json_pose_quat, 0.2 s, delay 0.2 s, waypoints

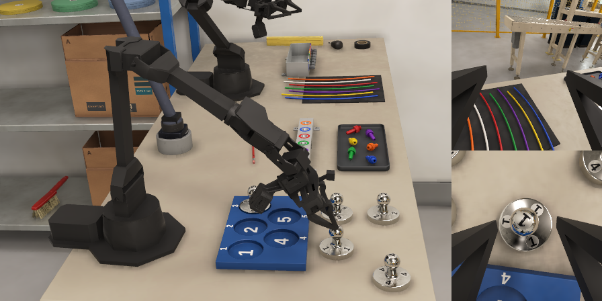R 487 -469 78, 47 13 -87, 27 -96 1, 50. L 272 508 258, 92 -37 -14, -36 -93 10, 66. Camera 611 -1611 777, -25 87 -42, 97 24 -8
{"right": {"position": [0.487, -0.469, 0.078], "rotation": [0.031, -0.958, -0.131, -0.252], "gripper": 0.050}, "left": {"position": [0.272, 0.508, 0.258], "rotation": [0.155, 0.748, -0.107, 0.637], "gripper": 0.066}}

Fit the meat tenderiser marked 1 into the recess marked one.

{"right": {"position": [0.495, -0.462, 0.043], "rotation": [0.030, -0.958, -0.132, -0.251]}, "left": {"position": [0.272, 0.507, 0.258], "rotation": [0.156, 0.747, -0.106, 0.637]}}
